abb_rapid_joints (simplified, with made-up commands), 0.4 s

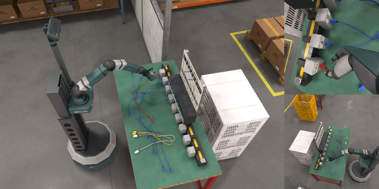R joints -25 57 75 12 134, 739 338 82, 54 74 -40, 16 -56 -81, 14, tips 15 27 124, 15 67 126, 6 43 73. Torso joints 628. Base. Camera 541 -1259 1874, 2 60 -80, 100 -7 -2
MoveAbsJ [-25.4,57.3,74.9,12.0,134.2], v10, fine, tool0;
g_MoveTo 13.5;
Set_thumb [15.1,26.8,124.2];
Set_index [15.4,67.3,125.7];
Set_middle [6.1,43.4,72.9];
Set_torso [628.3];
Set_base [0.0,0.0,0.0];

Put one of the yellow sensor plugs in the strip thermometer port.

MoveAbsJ [-25.4,55.6,77.0,11.9,134.1], v30, fine, tool0;
g_MoveTo 13.2;
Set_thumb [14.8,26.2,124.2];
Set_index [15.3,66.8,125.7];
Set_middle [6.0,43.5,74.1];
Set_base [0.3,0.0,0.0];
